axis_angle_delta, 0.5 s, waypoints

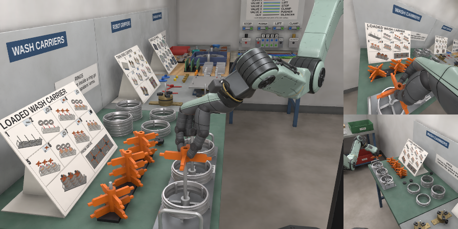R 532 482 190, 24 23 -94, 70 -71 1, 8, tips 20 37 148, 21 75 150, 8 54 76, -13 51 68. Base. Camera 449 1183 543, 16 -92 -35, -99 -16 -2

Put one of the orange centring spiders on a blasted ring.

position: 0.0 0.0 -7.5; rotation: 0.94 -0.21 0.26 0.1; gripper: 0.0; thumb: 0.1 1.1 -0.3; index: 0.2 -1.1 -0.3; middle: 0.0 -0.1 0.0; ring: 0.0 0.0 0.0
base: 0.0 0.0 0.0
